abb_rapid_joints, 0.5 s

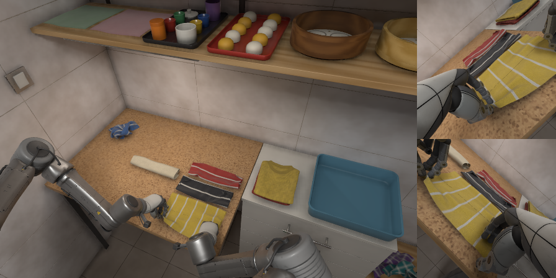R joints 81 50 -125 119 9 -54 121, 557 -135 816, 0 0 -100, 98 19 0, 39, tips 14 23 135, 25 78 135, 7 78 135, -11 44 71. L joints 79 45 -117 117 17 -59 116, 578 92 830, 0 0 -100, -99 16 0, 0, tips 18 -49 133, 25 -64 134, 4 -52 136, -11 -47 60. Torso joints 747. Base. Camera 176 -370 1806, 64 33 -69, 41 -91 -5
T_ROB_R: MoveAbsJ [80.7,49.8,-124.8,119.4,9.0,-53.9,120.9], vmax, fine, tool0;
T_ROB_R: g_MoveTo 38.5;
T_ROB_R: Set_thumb [14.0,22.9,134.6];
T_ROB_R: Set_index [25.3,77.6,135.5];
T_ROB_R: Set_middle [6.7,77.7,134.9];
T_ROB_R: Set_ring [-10.6,43.9,71.0];
T_ROB_L: MoveAbsJ [79.2,45.4,-116.7,117.3,17.5,-58.7,116.1], vmax, fine, tool0;
T_ROB_L: g_MoveTo 0.0;
T_ROB_L: Set_thumb [18.3,-48.5,133.0];
T_ROB_L: Set_index [24.8,-64.0,134.3];
T_ROB_L: Set_middle [4.0,-51.7,135.9];
T_ROB_L: Set_ring [-10.7,-46.9,60.1];
Set_torso [746.9];
Set_base [0.0,0.0,0.0];

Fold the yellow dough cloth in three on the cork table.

T_ROB_R: MoveAbsJ [80.7,49.5,-124.6,118.7,9.5,-53.4,120.7], vmax, fine, tool0;
T_ROB_R: g_MoveTo 26.2;
T_ROB_R: Set_thumb [15.6,30.2,134.1];
T_ROB_R: Set_index [25.4,70.9,135.5];
T_ROB_R: Set_middle [6.6,71.1,135.1];
T_ROB_R: Set_ring [-10.6,43.7,70.8];
T_ROB_L: MoveAbsJ [79.3,45.4,-116.7,117.4,17.5,-58.7,116.1], vmax, fine, tool0;
T_ROB_L: Set_thumb [19.1,-60.4,128.1];
T_ROB_L: Set_index [24.1,-59.9,133.2];
T_ROB_L: Set_middle [5.3,-43.2,130.9];
T_ROB_L: Set_ring [-10.7,-46.3,60.2];
Set_base [-0.1,0.0,0.0];
